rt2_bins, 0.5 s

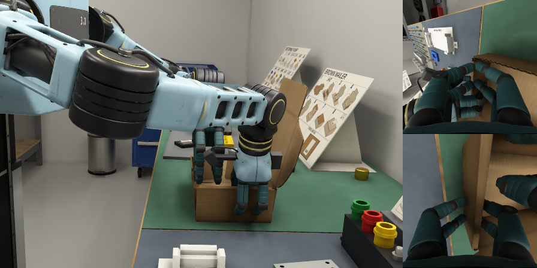R 486 -56 35, -5 29 -96, -17 94 29, 10, tips 18 -14 127, 19 12 127, -19 15 127, -19 -14 127. L 410 -54 95, 11 -68 -72, -11 71 -69, 0, tips 19 15 131, 19 1 126, -19 1 126, -19 15 132. Base. Camera 457 -860 357, -8 97 -22, 99 9 4

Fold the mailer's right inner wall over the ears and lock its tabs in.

0 128 128 128 128 128 128 238 128 128 128 128 128 128 128 128 128 128 129 128 127 127 129 128 128 128 229 128 128 128 128 124 129 128 124 129 128 128 128 128 128 128
